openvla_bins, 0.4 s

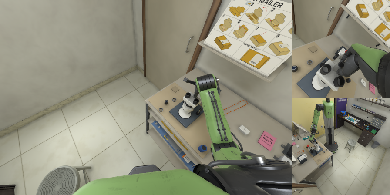R 305 -25 707, 1 57 82, 62 -65 44, 12, tips 13 28 125, 16 65 125, 7 44 70, -10 41 62. Base. Camera 822, 0 -58 -82

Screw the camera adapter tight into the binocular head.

128 128 128 128 128 128 37 118 129 128 138 127 128 128 128 128 128 128 128 128 128 128
